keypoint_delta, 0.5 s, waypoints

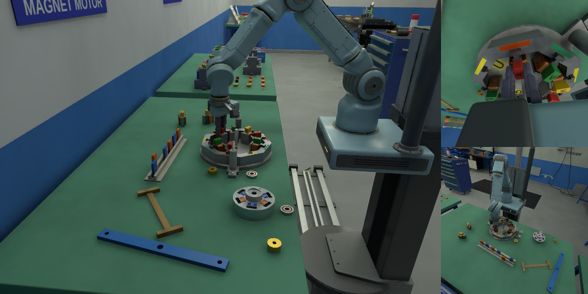R -2 431 1054, -1 100 1, 72 0 69, 13. Base. Camera 498, 0 43 90, 100 -1 0

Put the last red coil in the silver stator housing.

R498491498492500494507500508 B500500500
